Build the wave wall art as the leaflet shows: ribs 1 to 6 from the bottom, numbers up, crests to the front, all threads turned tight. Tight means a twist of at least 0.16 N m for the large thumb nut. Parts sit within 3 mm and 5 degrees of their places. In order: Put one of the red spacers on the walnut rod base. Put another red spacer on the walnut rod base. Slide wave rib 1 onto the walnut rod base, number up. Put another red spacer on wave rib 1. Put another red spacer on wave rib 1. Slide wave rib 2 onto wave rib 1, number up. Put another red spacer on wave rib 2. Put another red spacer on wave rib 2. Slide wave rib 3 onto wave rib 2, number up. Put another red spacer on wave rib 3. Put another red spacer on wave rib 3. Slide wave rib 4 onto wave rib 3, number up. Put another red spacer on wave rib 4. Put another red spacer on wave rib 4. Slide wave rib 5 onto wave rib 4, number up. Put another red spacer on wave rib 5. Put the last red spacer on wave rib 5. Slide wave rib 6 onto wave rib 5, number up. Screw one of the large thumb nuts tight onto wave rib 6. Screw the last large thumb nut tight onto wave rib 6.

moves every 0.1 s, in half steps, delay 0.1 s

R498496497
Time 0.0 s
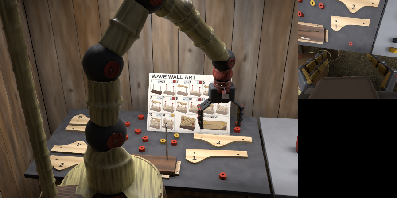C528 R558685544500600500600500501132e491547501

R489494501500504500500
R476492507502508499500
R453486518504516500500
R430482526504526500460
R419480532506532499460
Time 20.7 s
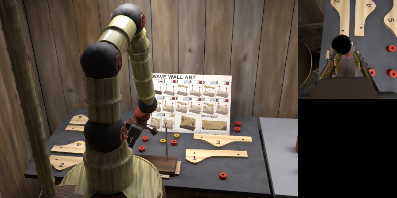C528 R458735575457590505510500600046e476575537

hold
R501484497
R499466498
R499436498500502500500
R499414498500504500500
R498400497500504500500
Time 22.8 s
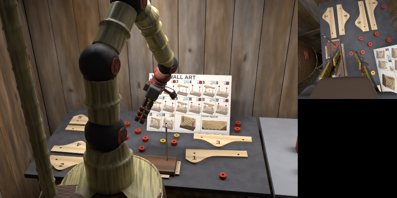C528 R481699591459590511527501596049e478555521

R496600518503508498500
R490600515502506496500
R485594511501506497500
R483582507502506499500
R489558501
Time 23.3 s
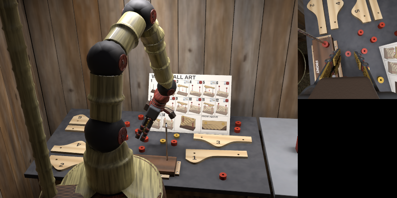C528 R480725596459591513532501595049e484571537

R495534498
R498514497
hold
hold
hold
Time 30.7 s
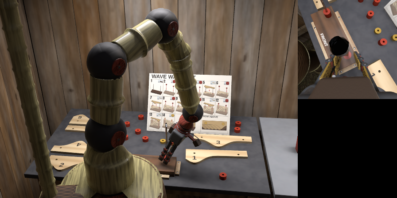C528 R507735566465591523554500584046e502576522

R500490496
R505478493499498498500
R523456487497494495500
R544438480494488490500
R569436484492484486500
R587450492491480484516
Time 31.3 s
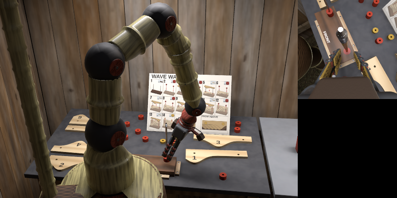C528 R512726564467592520550499586046e500570518

R600470505490478483500
R603488515489478481500
R603502527490476478500
R601512532493476476500
R598522534496478477500
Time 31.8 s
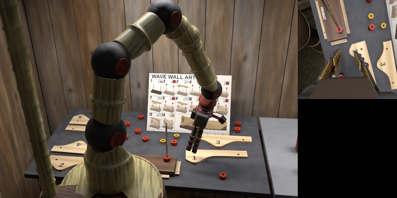C528 R541721567482598505530500595055e506570522

R596528535496478477500
R593532539495480480500
R591534543498484480500
R584534539499490487500
R574530534501494493500
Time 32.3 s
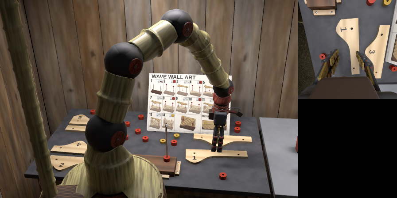C528 R564728576497600500514500599062e515580530

R552522523
R530514513
R514502504
R502498499
R499496498501500497500
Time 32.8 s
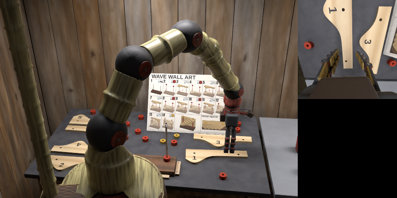C528 R577734582499600500511500599062e522590535

hold
hold
R499514498
R499532498
R498540497
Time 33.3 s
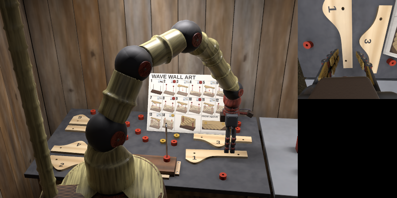C528 R577735582500600500511500599062e522590535

R499534498500500500468
R499522498
R499512498502500499500
hold
hold
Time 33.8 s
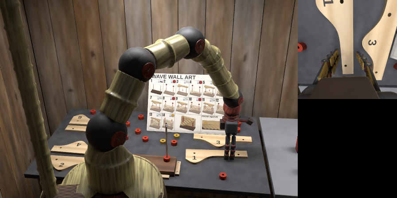C528 R578744582500600500511500599061e524596537

hold
hold
hold
hold
R496488500
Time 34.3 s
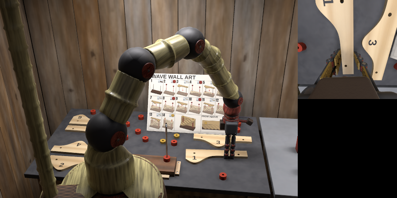C528 R578744582500600500511500599043e524596537

R492476502
R481448506
R467422512
R453408515498502501500
R446406514
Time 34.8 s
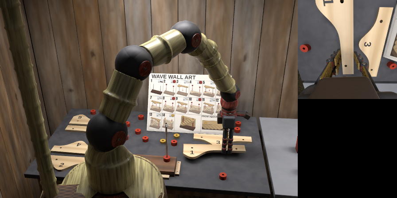C528 R574735584501600501511499599043e519589536

R443408514499502503500
R440410511
R437414506
R433416504501502502500
R428418499
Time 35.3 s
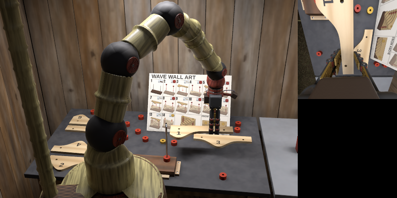C528 R559711588501600500513499599043e505571531

R425422497499502503500
R419426491
R416432486
R413440480499502503500
R410446475
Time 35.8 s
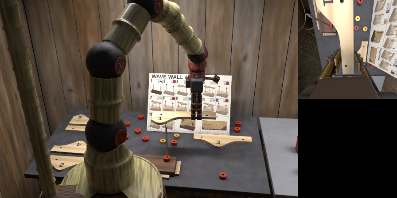C528 R538692587501600501514499599043e488557521

R406456468
R404466465499502503500
R402478461
R403488459
R409498457
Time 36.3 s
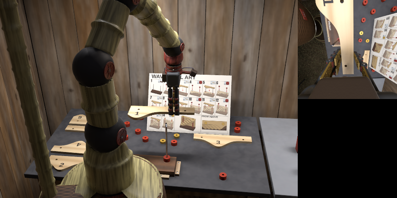C528 R513682579501600501516499599043e472548507

R421504462
R445506472
R467504482
R486502492
hold
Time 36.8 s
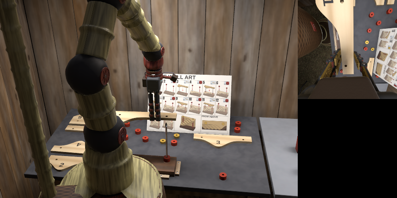C528 R495683571501600501516499599043e464545498

hold
hold
R501500497
R501504497500502500500
R502508499
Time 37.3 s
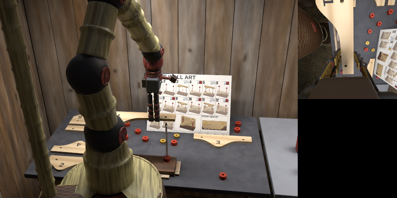C528 R495684571500600501516499599043e465546499

R502508499
R502510499
R501510497
R500512496
R501514497
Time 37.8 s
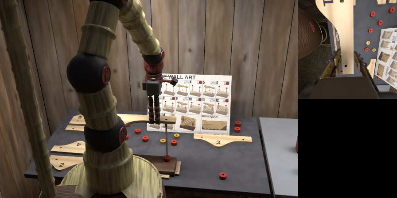C528 R496688571500600500517500599043e466547501

R499520498
R499532498
R501552497
R501568497
R499578498
